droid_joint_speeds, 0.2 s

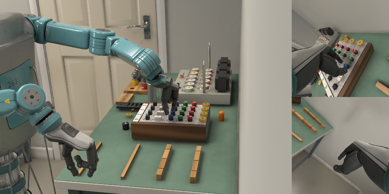R joints 79 75 -81 121 52 -61 55, 484 -332 133, 0 0 -100, 100 -1 0, 12, tips 15 28 124, 15 66 125, 6 44 75. L joints 87 3 -86 50 47 -101 112, 626 129 113, -1 -2 -100, -39 -92 2, 12, tips 15 -28 124, 15 -66 126, 6 -44 74. Torso joints 306. Base. Camera 855 -1104 643, -23 91 -36, 97 22 -6

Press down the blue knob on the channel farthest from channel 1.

[0.00, 0.00, 0.00, 0.00, 0.00, 0.00, 0.00, 0.88, 0.000, 0.000, 0.000, 0.000, 0.000, 0.000, 0.000, 0.000, 0.000, -0.03, 0.16, 0.27, 0.20, 0.22, 0.03, -0.01, 0.89, 0.000, 0.000, 0.000, 0.000, 0.000, 0.000, 0.000, 0.000, 0.000, 0.000, 0.000, 0.000, 0.00]
